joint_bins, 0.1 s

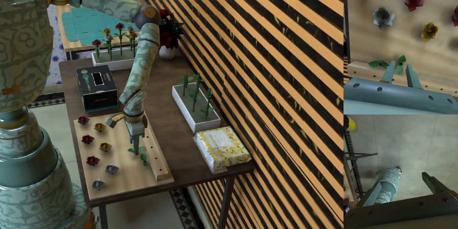R joints 64 67 -62 126 120 -118 95, 368 -298 283, 0 0 -100, 0 -100 0, 110. L joints 69 54 -104 94 89 -68 -37, 408 317 63, -1 0 -100, -97 25 1, 30. Torso joints 399. Base. Camera 1339 -184 1040, -64 45 -62, 55 83 4

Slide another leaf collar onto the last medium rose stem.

128 128 128 128 128 128 128 255 127 127 128 126 127 130 127 70 128 128 128 128
